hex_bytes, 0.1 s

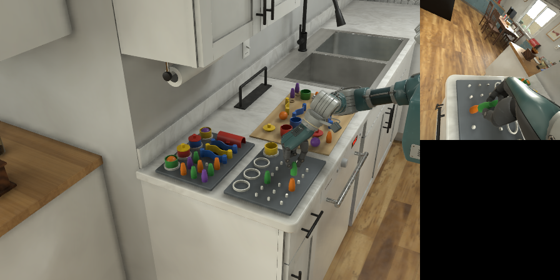R 235 836 1200, 0 100 0, -95 0 -31, 6, tips 15 32 124, 16 60 125, 7 45 62, -10 43 56, -22 42 51. Base. Camera 955, -3 52 86, 100 5 0

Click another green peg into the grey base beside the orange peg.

87388988D800800800FFF800800800800800800800800800800800800800800800800800800
